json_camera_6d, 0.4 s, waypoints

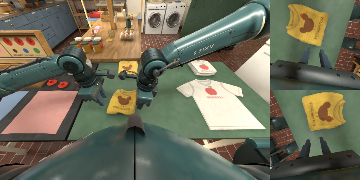R 21 58 402, -13 62 78, 8 -77 63, 32. L -149 44 418, 13 62 77, -6 78 -62, 32. Base. Head 0 50. Camera 457, 0 -64 -77
{"right": {"position": [0.021, 0.058, 0.402], "rotation": [-0.989, -0.140, -0.053, 0.076, -0.774, 0.629], "gripper": 0.032}, "left": {"position": [-0.149, 0.044, 0.418], "rotation": [0.990, -0.032, -0.139, -0.061, 0.784, -0.618], "gripper": 0.032}, "base": [0.000, 0.000, 0.000], "head": [-0.001, 0.872]}

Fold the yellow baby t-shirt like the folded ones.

{"right": {"position": [-0.014, 0.092, 0.436], "rotation": [-0.984, -0.092, -0.154, 0.007, -0.877, 0.480], "gripper": 0.028}, "left": {"position": [-0.141, 0.095, 0.440], "rotation": [0.986, -0.089, -0.141, 0.011, 0.879, -0.477], "gripper": 0.028}, "base": [0.000, 0.000, 0.000], "head": [0.000, 0.871]}
